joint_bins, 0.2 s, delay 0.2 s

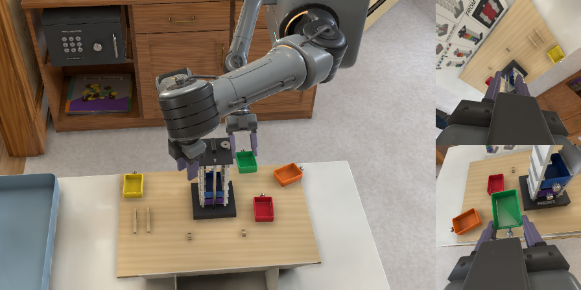R joints -1 47 -70 101 -21 -4 1, 129 -51 85, -4 76 -65, 100 5 0, 57. L joints 101 39 -129 130 -59 -14 -151, 318 195 299, 0 0 -100, 55 -83 0, 32. Torso joints 678. Base. Camera 352 1223 1449, -8 -69 -72, -100 9 1

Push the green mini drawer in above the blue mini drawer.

142 130 135 144 114 93 150 128 128 128 128 128 128 128 128 87 128 128 128 128
